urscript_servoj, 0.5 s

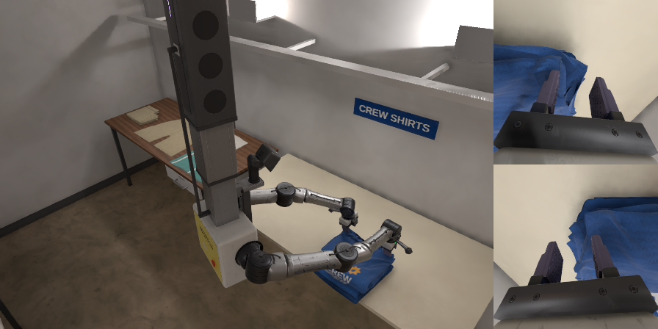R joints 79 18 -77 32 77 -72 -96, 761 -272 117, 22 6 -97, -92 -32 -23, 44. L joints 84 -9 -100 34 83 -73 -31, 696 -43 118, 23 6 -97, 95 21 24, 46. Torso joints 323. Base. Camera -387 -1112 1529, 35 75 -55, 88 -46 -7
servoj([1.3769, 0.3225, -1.3500, 0.5556, 1.3502, -1.2636, -1.6803]) # right
rq_move(136) # right
servoj([1.4739, -0.1581, -1.7501, 0.6019, 1.4402, -1.2803, -0.5461]) # left
rq_move(131) # left
set_torso([0.323])
set_base([0.000, 0.000, 0.0000])

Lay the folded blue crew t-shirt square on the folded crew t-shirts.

servoj([1.4662, 0.3894, -1.3945, 0.6627, 1.4007, -1.4114, -1.6355]) # right
rq_move(128) # right
servoj([1.5698, -0.0702, -1.7104, 0.7865, 1.5138, -1.3966, -0.4830]) # left
set_base([0.000, 0.000, 0.0003])
